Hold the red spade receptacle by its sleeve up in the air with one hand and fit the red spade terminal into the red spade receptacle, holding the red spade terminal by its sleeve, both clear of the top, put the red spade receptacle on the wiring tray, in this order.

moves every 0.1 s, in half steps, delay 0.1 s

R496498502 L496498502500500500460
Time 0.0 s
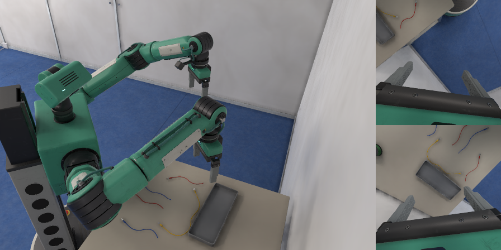C539 R520681419500600500461500592110e451650360 L516675515499600500460500592110e449659567

L495504498500500500460
L492510491500500500460e500500500
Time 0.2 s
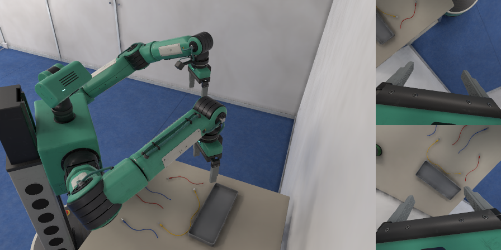C539 R520681419500600500461500592110e451650360 L516675515499600500460500592096e449659567

L486524478500502500460e494494502
L481538465499504498460e491486504
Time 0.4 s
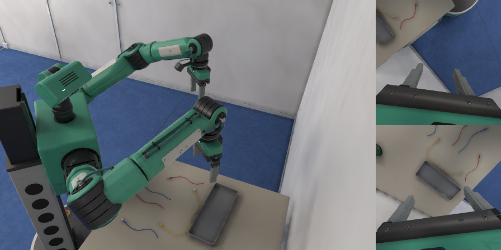C539 R520681419499600500461500592110e451650360 L515676513499600500460500592056e449659567

L476552454499504498469e487480499
L471564443500504500500e491486495
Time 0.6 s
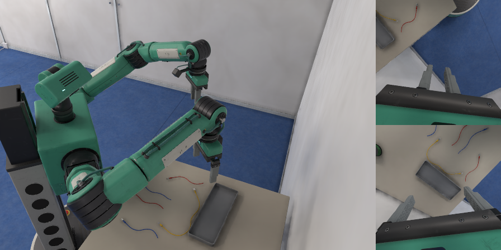C539 R520681419499600500461500592110e451650360 L513681509500600500462500592017e448658568

L469572437500504500500e505504491
R498498501 L467574434
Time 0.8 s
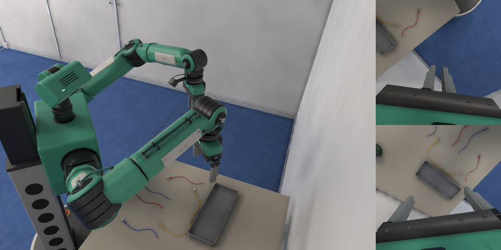C539 R520680419500600500461500592110e451650360 L510689503500600500463499593015e447656567

L469572437500504500500
L468574435500506500500
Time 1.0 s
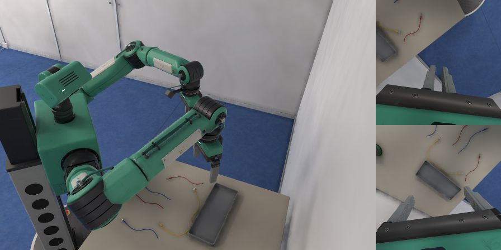C539 R520681419499600500461500592110e451650360 L507697496500600501464499593015e448657567

L468574435
L468574435497504499500
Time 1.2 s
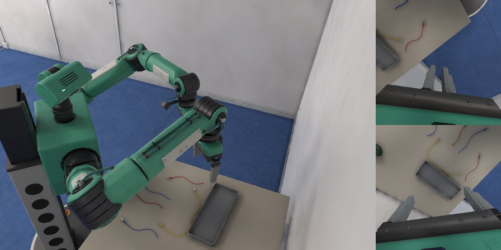C539 R520681419499600500461500592110e451650360 L504705489500600501466499594015e450659565

L467574434497506499500
L468572435
